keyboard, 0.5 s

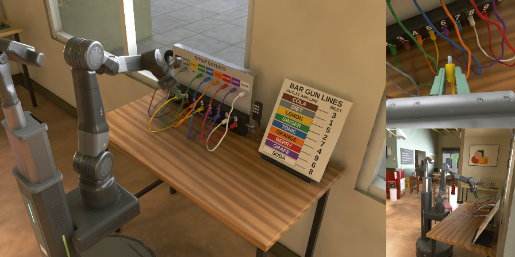R -71 852 1545, 43 87 24, 50 0 -87, 16. Base. Camera 1061, 0 56 83, 100 0 0

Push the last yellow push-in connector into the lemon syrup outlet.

> a4 r15 w120 q13 x16
